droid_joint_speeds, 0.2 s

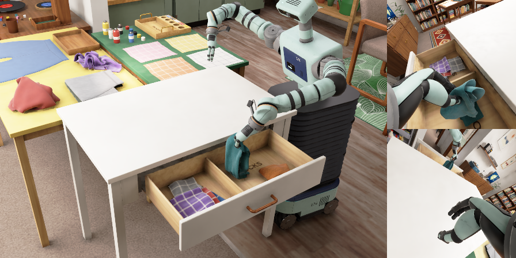R joints 79 99 -46 119 133 -70 8, 482 -253 973, 0 0 -100, 60 80 0, 40, tips 13 13 105, 18 66 105, 4 65 105. L joints 110 78 -106 71 134 -54 47, 667 368 882, -12 -43 -89, -93 -27 26, 4, tips 11 -26 106, 18 -42 105, 4 -43 107. Torso joints 132. Base. Camera 1420 1540 1853, -36 -76 -55, -91 41 2

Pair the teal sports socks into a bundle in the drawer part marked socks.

[0.00, 0.00, 0.00, 0.00, 0.00, 0.00, 0.00, 0.51, 0.000, 0.000, 0.000, 0.000, 0.000, 0.000, 0.000, 0.000, 0.000, -0.24, -0.22, 0.15, -0.42, 0.18, -0.03, -0.38, 1.00, 0.000, 0.000, 0.000, 0.000, 0.000, 0.000, 0.000, 0.000, 0.000, 0.000, 0.000, 0.000, 0.00]
